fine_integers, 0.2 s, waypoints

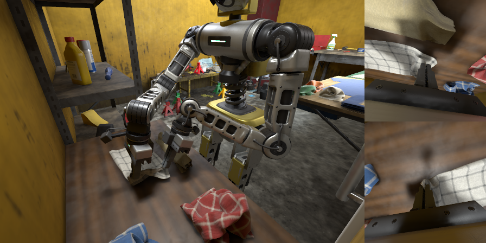R 500 88 874, 20 -1 -98, -1 -100 1, 4. L 394 94 870, 47 0 -88, 0 100 0, 3. Base. Camera 580 517 1269, -46 -76 -46, -85 52 -2
49961,8820,87350,31187,-76,3231,354,39387,9391,86952,47,26552,32,250,0,0,0

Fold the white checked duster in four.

49935,8818,87318,31152,-193,3343,0,39381,9395,86939,44,26552,36,486,-17,0,0
